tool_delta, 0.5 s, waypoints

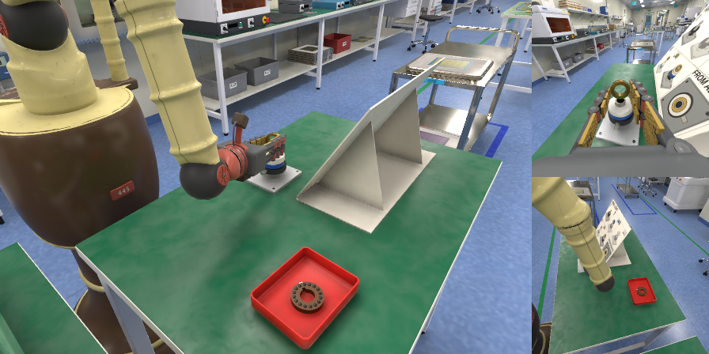R 0 373 720, 41 24 88, 91 0 -43, 38. Camera 486, -2 55 84, 100 3 0

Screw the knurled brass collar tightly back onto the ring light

R494500501505528500489
